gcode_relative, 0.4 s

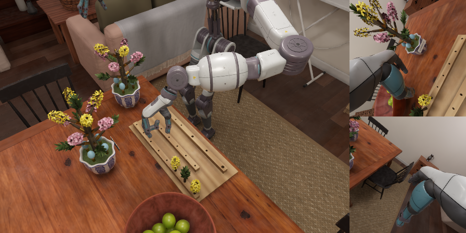R 468 -504 1114, 0 0 -100, 100 0 0, 119, tips 21 -14 152, 30 130 154, 6 130 155. L 713 408 1012, 12 38 -92, -88 47 8, 35, tips 22 -20 153, 22 -97 155, 9 -54 92. Base. Camera 1083 948 1866, -42 -50 -76, -75 66 -1

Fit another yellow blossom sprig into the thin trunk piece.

T2 G91 G1 X-8.7 Y69.6 Z-56.7 A3.1 B-5.8 C6.3 S35.5
